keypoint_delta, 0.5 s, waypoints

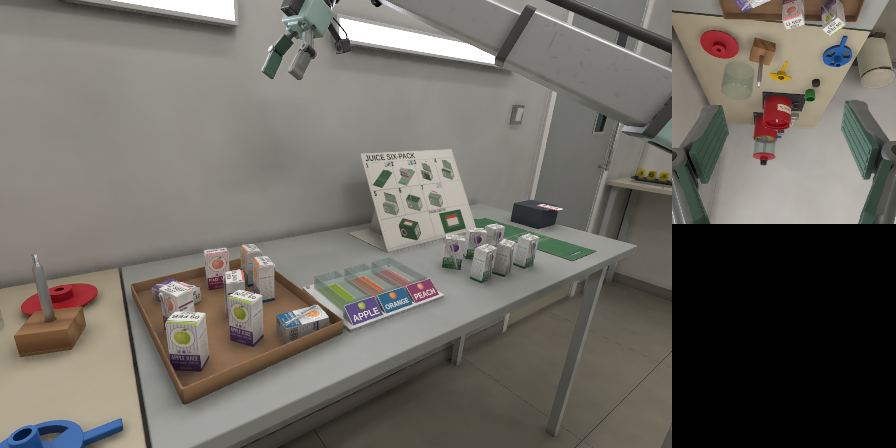R -100 -59 681, -40 87 -28, 65 5 -76, 80. Base. Camera 386, 1 31 95, 100 -3 0

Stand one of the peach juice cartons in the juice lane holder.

R408670388500482559495535605
